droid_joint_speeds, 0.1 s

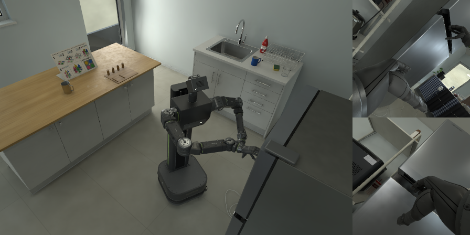R joints 90 8 -89 84 -6 -40 93, 637 178 1139, 69 49 -54, 44 31 84, 72, tips 12 -3 104, 18 82 106, 3 82 105, -11 82 102, -23 82 89. L joints -38 63 -6 106 21 38 113, 370 281 850, 27 -96 0, -96 -27 0, 81, tips 12 10 103, 18 -89 104, 4 -89 105, -11 -90 102, -23 -86 87. Torso joints 689. Base. Camera 1249 -734 2287, -67 34 -66, 42 90 4

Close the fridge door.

[-0.02, 0.39, 0.02, 0.96, 0.07, -0.56, -0.11, 0.04, 0.000, 0.000, 0.000, 0.000, 0.000, 0.000, 0.000, 0.000, 0.000, 0.000, 0.000, 0.000, 0.000, 0.000, 0.000, -0.02, 0.01, 0.02, 0.02, 0.01, 0.00, 0.00, 0.00, 0.000, 0.000, 0.000, 0.000, 0.000, 0.000, 0.000, 0.000, 0.000, 0.000, 0.000, 0.000, 0.000, 0.000, 0.000, -0.004, 0.000, 0.000, 0.00]
